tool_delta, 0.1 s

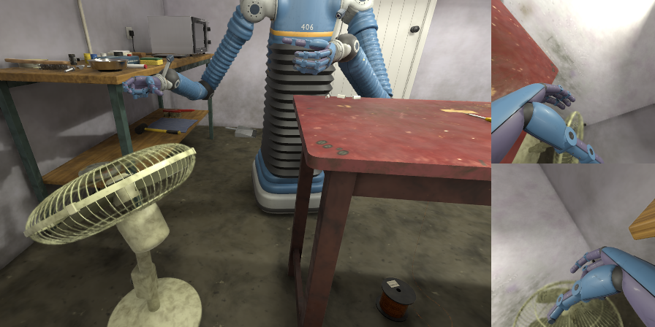R -331 165 871, 33 17 -93, -93 -12 -36, 53, tips 15 -8 142, 15 86 142, 6 34 81, -9 31 71. L 129 24 785, -98 -8 -17, -14 -30 94, 112, tips 15 22 141, 23 -105 142, 6 -105 142, -11 -106 137. Camera 928, 1 44 90, 100 -1 0

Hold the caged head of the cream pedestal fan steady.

R448488498500495483495t500504500i500499500m500500500r500500500 L486528530500499491499t500500500i500500500m500500500r500499500
